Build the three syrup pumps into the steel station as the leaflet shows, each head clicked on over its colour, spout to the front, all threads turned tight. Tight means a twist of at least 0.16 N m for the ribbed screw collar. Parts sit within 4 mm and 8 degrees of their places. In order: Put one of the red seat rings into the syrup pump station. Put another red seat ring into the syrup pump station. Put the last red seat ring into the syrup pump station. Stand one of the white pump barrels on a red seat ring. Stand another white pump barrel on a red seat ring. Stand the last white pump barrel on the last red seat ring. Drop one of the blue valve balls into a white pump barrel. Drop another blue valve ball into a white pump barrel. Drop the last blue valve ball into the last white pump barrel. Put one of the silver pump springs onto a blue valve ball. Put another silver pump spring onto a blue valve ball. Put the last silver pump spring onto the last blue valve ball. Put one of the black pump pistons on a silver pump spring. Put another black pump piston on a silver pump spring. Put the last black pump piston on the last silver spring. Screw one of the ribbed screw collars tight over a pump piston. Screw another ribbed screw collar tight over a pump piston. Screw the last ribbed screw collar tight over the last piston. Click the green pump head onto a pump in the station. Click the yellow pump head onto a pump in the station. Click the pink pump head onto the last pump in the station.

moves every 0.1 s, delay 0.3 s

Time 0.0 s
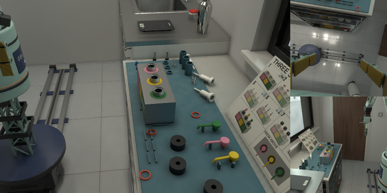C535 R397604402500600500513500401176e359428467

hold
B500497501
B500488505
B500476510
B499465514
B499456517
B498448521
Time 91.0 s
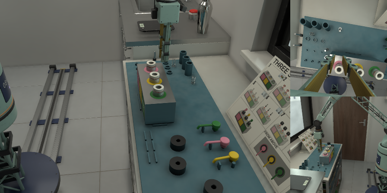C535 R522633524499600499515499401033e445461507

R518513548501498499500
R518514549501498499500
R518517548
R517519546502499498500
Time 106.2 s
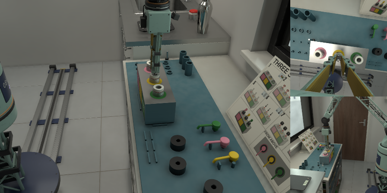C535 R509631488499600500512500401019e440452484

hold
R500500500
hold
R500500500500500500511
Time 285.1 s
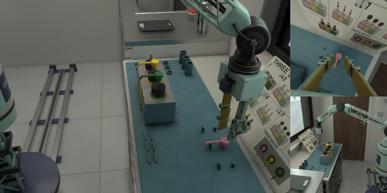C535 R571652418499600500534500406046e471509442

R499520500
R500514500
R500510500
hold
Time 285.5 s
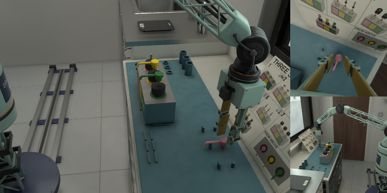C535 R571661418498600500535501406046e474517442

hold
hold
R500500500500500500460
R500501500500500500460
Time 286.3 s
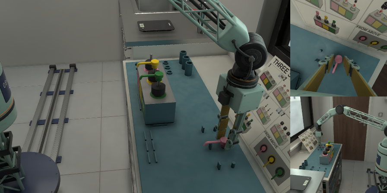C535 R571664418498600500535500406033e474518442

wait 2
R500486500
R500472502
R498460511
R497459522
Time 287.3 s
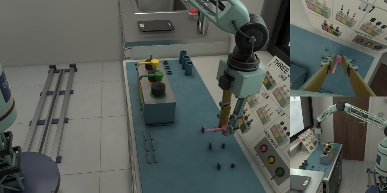C535 R570647424499600499535500406032e470501448

R481473543501500501500
R479475543
R477476543
R476478543
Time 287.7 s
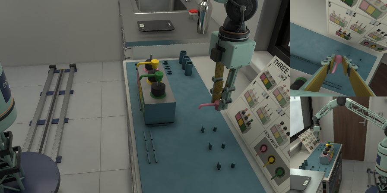C535 R564634443500600499535499406032e463485459

R474479542
R472480542501499502500
R470482542
R469483541
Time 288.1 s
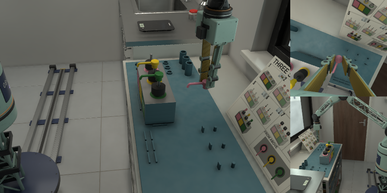C535 R554624461501600499535498406032e455470470

R468485540
R467485539
R465487539
R464489540502500502500
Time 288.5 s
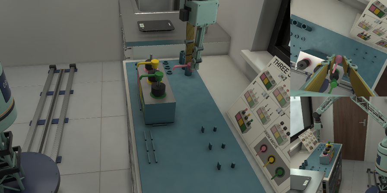C535 R541616479501600498536498407032e445458480

R463491539
R462493538
R460498537
R462503534501500501500
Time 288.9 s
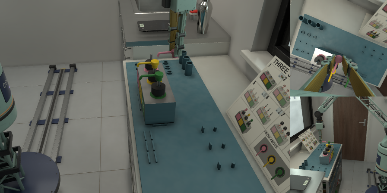C535 R526610496501600499536499407032e435447489

R471511525
R481516515
R492516507
R497510502
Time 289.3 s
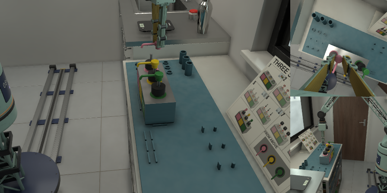C535 R510610511502600499535499406032e427441498

hold
R500501500500500500500
hold
hold
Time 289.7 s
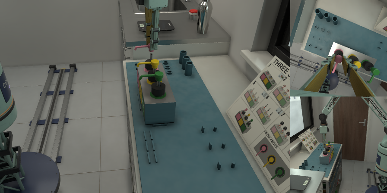C535 R506616513500600500535500407032e429443498

hold
R501505500
R501511500500501500500
R501513500
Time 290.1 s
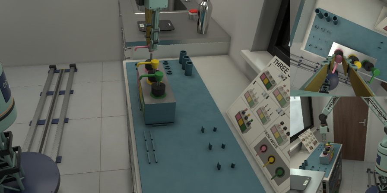C535 R506616513500600500536500407032e429443499

R500510500
R500507500
R500507500
R500509500
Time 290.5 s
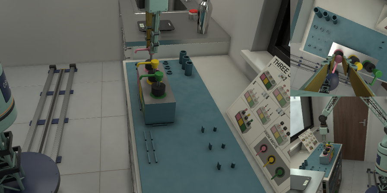C535 R506620513500600500535500406032e432445499

R500510500
R500509500
hold
hold
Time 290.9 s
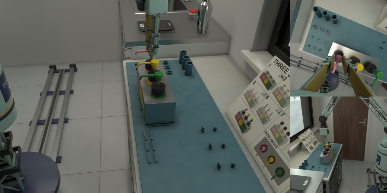C535 R507621513500600500535500406032e433446499

R499502500
R499499500
R499498500
hold
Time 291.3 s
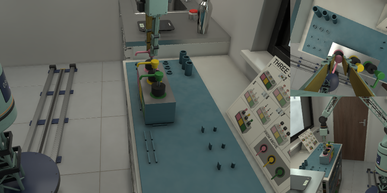C535 R507622513500600500535500406032e433446499

hold
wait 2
R500499500500500500514
hold
hold
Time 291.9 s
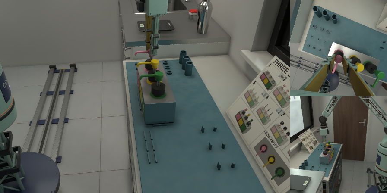C535 R506622513500600500535500406032e432446499

hold
hold
hold
R500486500500500500524
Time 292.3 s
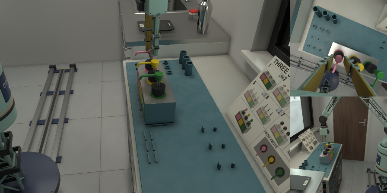C535 R506621513500600500535500406046e432446499

R500472500
R500459500
R501457500
R500463500
R500473500
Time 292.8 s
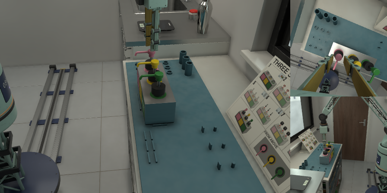C535 R506611513501600500535500406057e426440498

R501488500
hold
hold
hold
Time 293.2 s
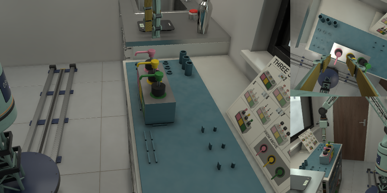C535 R506599513501600500535500406070e420435497

hold
hold
hold
hold
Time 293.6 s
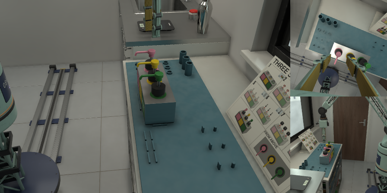C535 R506599513500600500535500406070e420435497

hold
hold
hold
hold
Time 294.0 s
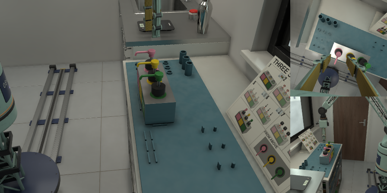C535 R506599513500600500535500406070e420435497

hold
hold
hold
hold
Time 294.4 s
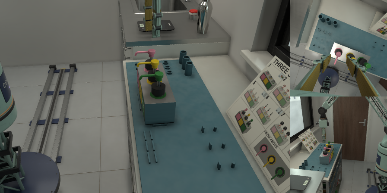C535 R506599513500600500535500406070e420435497

done
